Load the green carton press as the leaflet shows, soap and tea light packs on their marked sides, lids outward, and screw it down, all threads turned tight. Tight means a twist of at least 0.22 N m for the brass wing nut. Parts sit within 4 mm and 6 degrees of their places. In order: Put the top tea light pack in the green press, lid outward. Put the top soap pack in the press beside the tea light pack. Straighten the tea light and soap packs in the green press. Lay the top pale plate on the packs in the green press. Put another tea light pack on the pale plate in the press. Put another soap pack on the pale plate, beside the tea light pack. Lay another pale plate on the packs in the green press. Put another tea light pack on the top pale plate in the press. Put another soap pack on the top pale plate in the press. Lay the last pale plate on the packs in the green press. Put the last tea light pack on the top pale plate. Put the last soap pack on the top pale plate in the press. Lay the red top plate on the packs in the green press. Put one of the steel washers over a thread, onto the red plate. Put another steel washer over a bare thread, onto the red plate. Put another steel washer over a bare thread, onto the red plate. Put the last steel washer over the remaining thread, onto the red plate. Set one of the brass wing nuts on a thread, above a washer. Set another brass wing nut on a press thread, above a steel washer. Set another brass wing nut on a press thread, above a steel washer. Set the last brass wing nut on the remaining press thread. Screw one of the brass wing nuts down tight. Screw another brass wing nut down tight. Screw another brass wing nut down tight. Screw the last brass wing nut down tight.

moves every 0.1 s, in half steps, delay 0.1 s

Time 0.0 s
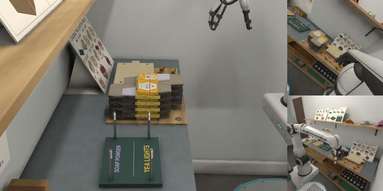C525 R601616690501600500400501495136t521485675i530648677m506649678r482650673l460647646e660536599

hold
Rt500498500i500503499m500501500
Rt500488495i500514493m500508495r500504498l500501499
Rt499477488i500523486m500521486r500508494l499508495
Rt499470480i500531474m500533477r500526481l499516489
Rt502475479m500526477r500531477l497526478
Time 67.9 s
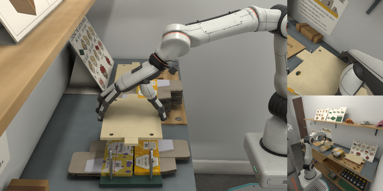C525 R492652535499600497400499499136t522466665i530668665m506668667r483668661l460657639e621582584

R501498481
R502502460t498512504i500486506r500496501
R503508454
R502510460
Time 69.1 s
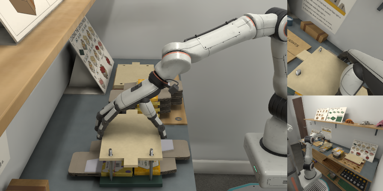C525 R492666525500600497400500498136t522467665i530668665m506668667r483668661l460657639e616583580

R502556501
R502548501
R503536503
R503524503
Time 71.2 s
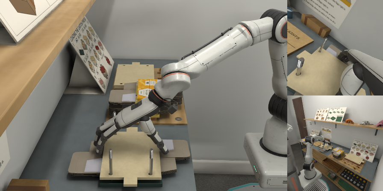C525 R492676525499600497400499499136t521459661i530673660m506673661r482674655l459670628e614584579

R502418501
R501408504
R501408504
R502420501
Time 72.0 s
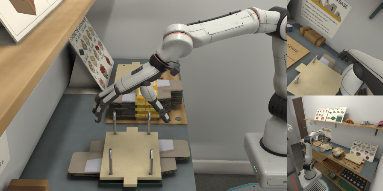C525 R492649525499600497400499499136t521458661i530673660m506673660r482674655l459670628e618583581

hold
hold
R507492521t501507503i500495505m500495505r500494505l502494506
R514486546498500500500t501512506i500489509m500489509r500489509l502489510
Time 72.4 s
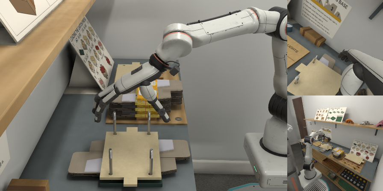C525 R492648526500600497400499499136t521460662i530672661m506672662r482673656l459668629e618582581

R519486576t500513507i500487510m500488510r500488510l501488511
R522494595496502501500t500509505i500487509m500487509r500488509l500488509
R526498601496502501500i500487508m500488508r500488508l500489508
R526498603i500494503m500494503r500494503l500495503
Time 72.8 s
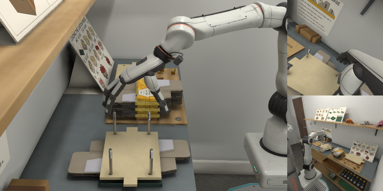C525 R497647545499600494400499499136t522474669i530655673m506656674r483657669l461649644e629580589

R527496605498500500500t500502502i500494503m500494503r500494503l499499501
R524498603498502500500t500507505
R525498605498502500500i500499501m499499501l499502499
R524498603t500508502i500495502m500497501
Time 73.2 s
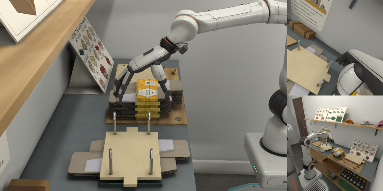C525 R501647565498600492400498500136t521478673i530650676m506650677r483651672l460647646e637579592

R526498603498502500500t500503501i500499500m499500500
R526500601498502500500t500501500
R524500603m500501500
R523498599500500500500i500502500
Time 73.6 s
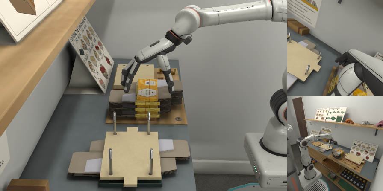C525 R507647590497599490400497500136t522483674i530649676m505650677r483651672l460648645e646579593

R523498599498500500500i500501500
R523502597498502500500
R518512572
R511520545
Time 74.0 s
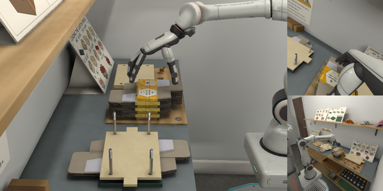C525 R511647609495599487400495501136t522483674i530650676m506650677r483651672l460648645e647579592

R505516521
hold
hold
hold
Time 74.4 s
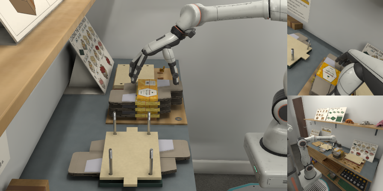C525 R512650613496599488400496501136t522483674i530650676m506650677r483651672l460648645e646579592

hold
hold
R502500500
hold
R500500500
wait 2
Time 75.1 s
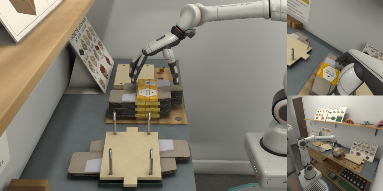C525 R512650613496599488400496501136t522483674i530650676m506650677r483651672l460648645e646579592

R500524498
R499548496
R499554496498500499500
R500540500
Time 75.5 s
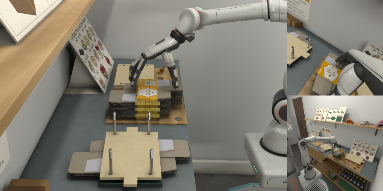C525 R512657612497599488400497501136t522483674i530650676m506650677r483651672l460648645e644579592

R502522501
hold
R502500500
hold
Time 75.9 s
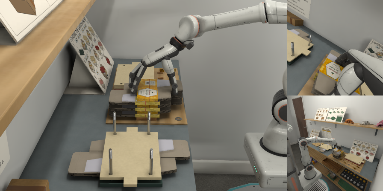C525 R512661612497599487400497501136t522483674i530650676m506651677r483651672l460648645e644579592

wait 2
Rt500504502i500495502m500494501r500495501l500495503
Rt500510503i500490502m500488501r500489501l501491505
Rt500511502i500489501m500488500r500488500l501491505
Ri500495500m500495500r500496500l500496502
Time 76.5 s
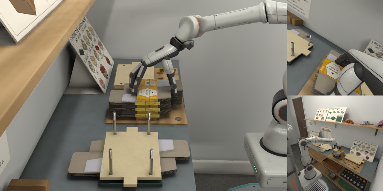C525 R512661612496599487400497501132t522489676i530641679m506643678r483642673l460641649e644579592

Rt499500500i500502500m500495500r500501500l500498501
Rt500506502i500497501m500498501r500499500l500498501
Rt500513503i500492502m500496501r500499500
Rt500521503i500489501m500494500r500498500
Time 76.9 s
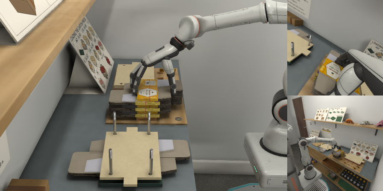C525 R512661612496599487400496501129t522490677i530641678m506641678r483641673l461637651e644579592

Rt500522503i500489502r500497501
Rt500520503m500493501
R500486500m500493501
R500464500
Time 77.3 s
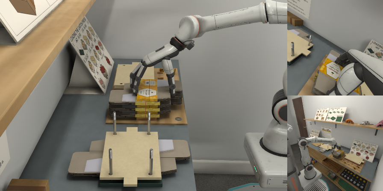C525 R512660612497599487400497501126t522493677i530640678m506641678r483641673l461637651e644579592

R502438491r500498500
R502416475
R501428448
R499462416
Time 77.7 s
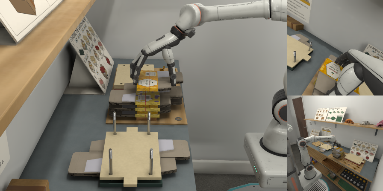C525 R512645606497599487400497501126t522493677i530640678m506640678r482641673l461637651e647579591

R500490395
R500498393500498500500
R500498393
R500500395
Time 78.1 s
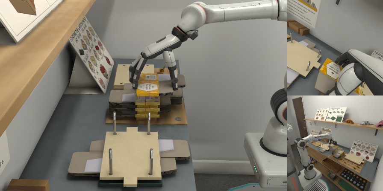C525 R512644583497599488400497501126t522493677i530640678m506640678r482641673l461637651e651579593

R501500390498498500500
R500498393
R500498393498498500500
R500498393t499518502r500497500
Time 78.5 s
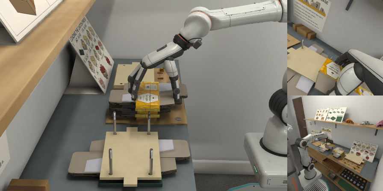C525 R512644561497599488400497500126t522493677i530640678m506640678r482641673l461637651e649579594

R500498395
R499498391
R500498395498498499500
R500498395
